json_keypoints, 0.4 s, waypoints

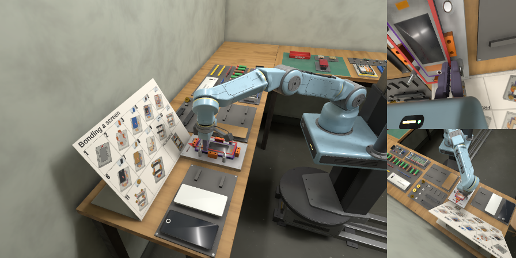R 661 372 52, 0 -1 -100, 20 98 -1, 4. Base. Camera 582 1012 619, 15 -79 -60, -99 -17 -3
{"arm": {"points": [660.6, 372.8, 172.1, 658.2, 360.1, 52.2, 662.8, 383.2, 52.0]}, "base": [0.0, 0.0, 0.000]}

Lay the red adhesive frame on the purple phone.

{"arm": {"points": [662.9, 377.9, 166.1, 656.1, 358.5, 47.4, 659.9, 378.1, 45.7]}}
